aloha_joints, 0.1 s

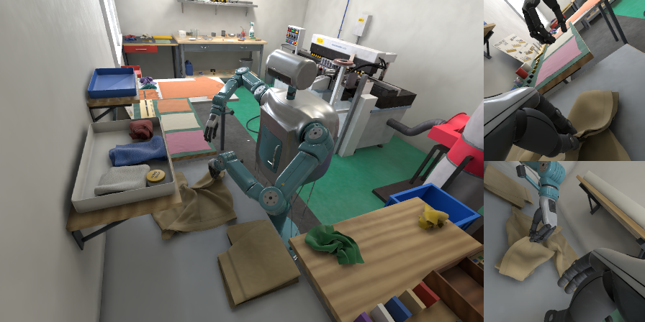R joints 54 97 -65 139 80 -29 -1, 357 -274 162, 10 10 -99, 70 70 14, 38, tips 15 20 124, 21 73 125, 4 73 125. L joints 58 23 -73 107 53 -57 4, 408 -51 74, 3 -9 -100, -31 95 -9, 0, tips 16 -38 125, 22 -51 126, 8 -51 126. Torso joints 307. Base. Camera 678 831 860, -35 -73 -59, -92 38 7
[1.014, 0.398, -1.277, 1.866, 0.919, -0.999, 0.077, 0.00, 0.016, -0.038, 0.125, 0.022, -0.051, 0.126, 0.008, -0.051, 0.126, 0.937, 1.691, -1.140, 2.417, 1.399, -0.512, -0.022, 0.39, 0.015, 0.020, 0.124, 0.021, 0.073, 0.125, 0.004, 0.073, 0.125, 0.307, 0.000, 0.000, 0.000]

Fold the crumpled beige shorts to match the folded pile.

[1.053, 0.370, -1.271, 1.836, 0.945, -0.973, 0.075, 0.00, 0.020, -0.075, 0.107, 0.018, -0.028, 0.114, 0.005, -0.038, 0.119, 0.937, 1.691, -1.140, 2.418, 1.397, -0.512, -0.021, 0.39, 0.015, 0.020, 0.124, 0.021, 0.073, 0.125, 0.004, 0.073, 0.125, 0.307, 0.000, 0.000, 0.000]
